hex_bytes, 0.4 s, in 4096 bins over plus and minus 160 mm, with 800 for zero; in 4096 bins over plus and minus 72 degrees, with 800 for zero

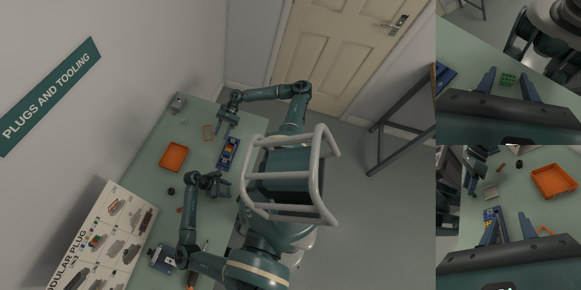R 30 982 637, -38 58 -72, -88 1 47, 42. L 68 1049 368, 77 64 -2, -2 -1 -100, 50. Base. Camera 1096, 1 86 51, 100 -2 0

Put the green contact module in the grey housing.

8008008008008008009EB7FF80180080880E800F2E800800800
